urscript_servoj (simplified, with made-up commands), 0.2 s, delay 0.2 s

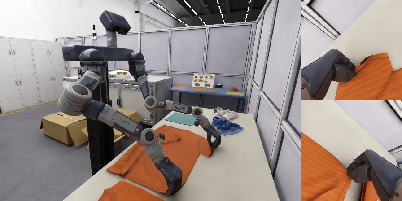R joints 54 75 -122 78 40 -29 62, 557 -300 833, 0 0 -100, 100 0 0, 0, tips 16 41 124, 21 53 126, 4 48 126, -13 47 122, -27 49 110. L joints -27 45 52 49 -22 -45 -20, 665 147 816, 3 0 -100, -100 7 -3, 0, tips 14 -39 125, 22 -51 126, 4 -50 125, -12 -47 122, -27 -49 109. Torso joints 651. Base. Camera 725 -829 1346, -44 86 -25, 89 46 1
right: servoj([0.9505, 1.3159, -2.1356, 1.3615, 0.7061, -0.5058, 1.0772])
right: rq_move(255)
right: set_thumb([0.016, 0.041, 0.124])
right: set_index([0.021, 0.053, 0.126])
right: set_middle([0.004, 0.048, 0.126])
right: set_ring([-0.013, 0.047, 0.122])
right: set_little([-0.027, 0.049, 0.110])
left: servoj([-0.4632, 0.7780, 0.9120, 0.8494, -0.3766, -0.7768, -0.3550])
left: rq_move(255)
left: set_thumb([0.014, -0.039, 0.125])
left: set_index([0.022, -0.051, 0.126])
left: set_middle([0.004, -0.050, 0.125])
left: set_ring([-0.012, -0.047, 0.122])
left: set_little([-0.027, -0.049, 0.109])
set_torso([0.651])
set_base([0.000, 0.000, 0.0000])

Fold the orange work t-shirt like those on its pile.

right: servoj([1.0108, 1.2819, -2.1061, 1.4195, 0.5882, -0.5383, 1.1288])
right: set_thumb([0.021, 0.077, 0.103])
right: set_index([0.019, 0.028, 0.114])
right: set_middle([0.005, 0.037, 0.119])
left: servoj([-0.4907, 0.7826, 0.9192, 0.9260, -0.3770, -0.8611, -0.3687])
left: set_thumb([0.020, -0.078, 0.103])
left: set_index([0.018, -0.027, 0.113])
left: set_middle([0.005, -0.040, 0.120])
left: set_ring([-0.012, -0.048, 0.122])
